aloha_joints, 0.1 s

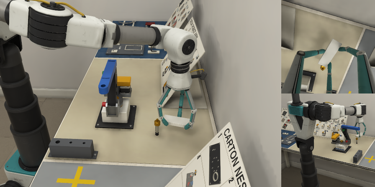R joints 80 16 -99 60 85 -73 142, 723 -107 78, 3 0 -100, -13 -99 -1, 58, tips 0 -19 199, 35 27 200, -34 27 200. Torso joints 420. Base. Camera 764 -874 686, -19 82 -55, 98 22 -1
[1.399, 0.278, -1.722, 1.039, 1.490, -1.282, 2.485, 0.33, 0.000, -0.019, 0.199, 0.035, 0.027, 0.200, -0.034, 0.027, 0.200, 0.420, 0.000, 0.000, 0.000]

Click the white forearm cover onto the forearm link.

[1.490, 0.449, -1.740, 1.400, 1.470, -1.291, 2.324, 0.25, 0.000, -0.007, 0.196, 0.034, 0.020, 0.200, -0.034, 0.020, 0.200, 0.422, 0.000, 0.000, 0.000]
